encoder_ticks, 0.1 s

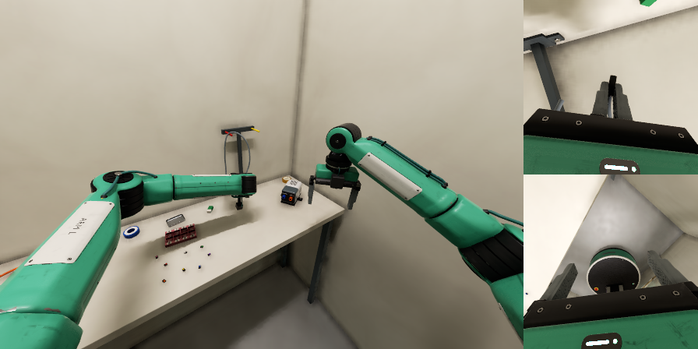R joints 86 20 -62 83 82 -115 61, 639 -84 1037, 0 0 -100, 0 -100 0, 110. L joints 94 33 -107 81 -150 92 79, 801 357 957, 57 72 -39, -59 69 41, 9. Torso joints 551. Camera 146 22 1371, 86 21 -46, 23 -97 0
3024,2271,1339,2994,2982,734,2739,110,3118,2424,831,2965,344,3095,2952,9,551

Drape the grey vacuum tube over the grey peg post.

3024,2271,1339,2994,2982,734,2739,110,3118,2424,831,2965,344,3095,2952,0,551
